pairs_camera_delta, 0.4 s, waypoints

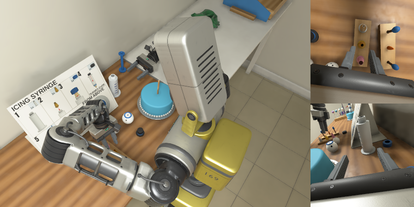R -116 -162 1349, -71 64 -30, -70 -59 40, 72. L -191 177 1081, 19 77 61, -71 54 -46, 34. Base. Camera 1915, 6 -61 -79

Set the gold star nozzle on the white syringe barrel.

R: position x=-56 y=+22 z=-24 rotation rx=+0.1 ry=+0.1 rz=+0.0 | L: position x=+1 y=+2 z=+2 | base forward=+0 left=+0 turn_left=+0.0
